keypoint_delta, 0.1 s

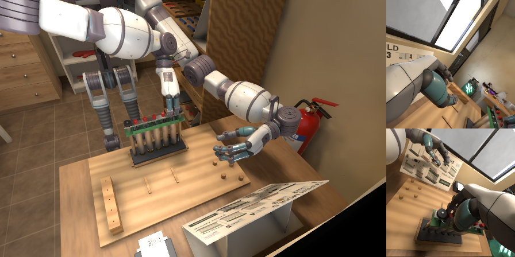R -67 562 668, -2 100 -4, 16 -4 -99, 9, tips 21 43 153, 34 73 155, 9 71 154. L 112 532 461, -92 35 15, 21 13 97, 42, tips 22 -27 153, 30 -89 155, 6 -89 154. Base. Camera 807, 3 71 71, 100 -4 0

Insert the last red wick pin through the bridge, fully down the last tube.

R500500500498500511502499489t500495500i500506500m500508500 L500500500t500500500i500501500m500499501 B500500500
